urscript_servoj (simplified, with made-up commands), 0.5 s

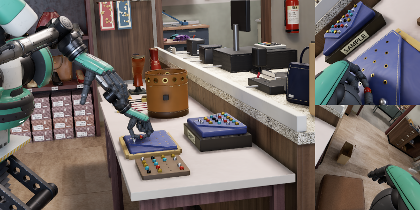R joints 120 58 -85 134 -101 90 -104, 409 -126 330, 0 0 -100, 100 0 0, 96, tips 15 -12 123, 21 106 124, 4 106 125, -13 107 122, -28 104 102. L joints 14 112 -55 110 31 -13 87, 370 540 36, -1 -1 -100, -95 -32 1, 3, tips 18 -34 106, 19 -58 108, 6 -45 63, -10 -43 56, -22 -42 51. Torso joints 238. Camera 790 -1491 590, -16 97 -20, 99 16 -6
right: servoj([2.0862, 1.0067, -1.4864, 2.3401, -1.7665, 1.5687, -1.8144])
right: rq_move(0)
right: set_thumb([0.015, -0.012, 0.123])
right: set_index([0.021, 0.106, 0.124])
right: set_middle([0.004, 0.106, 0.125])
right: set_ring([-0.013, 0.107, 0.122])
right: set_little([-0.028, 0.104, 0.102])
left: servoj([0.2529, 1.9490, -0.9674, 1.9121, 0.5351, -0.2251, 1.5147])
left: rq_move(248)
left: set_thumb([0.018, -0.034, 0.106])
left: set_index([0.019, -0.058, 0.108])
left: set_middle([0.006, -0.045, 0.063])
left: set_ring([-0.010, -0.043, 0.056])
left: set_little([-0.022, -0.042, 0.051])
set_torso([0.238])

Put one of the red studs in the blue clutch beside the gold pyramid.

right: servoj([2.0861, 1.0057, -1.4866, 2.3393, -1.7666, 1.5689, -1.8143])
left: servoj([0.2578, 1.9244, -0.9720, 1.8992, 0.5226, -0.2330, 1.5124])
left: rq_move(254)
left: set_thumb([0.018, -0.038, 0.103])
left: set_index([0.020, -0.051, 0.105])
left: set_little([-0.021, -0.041, 0.051])
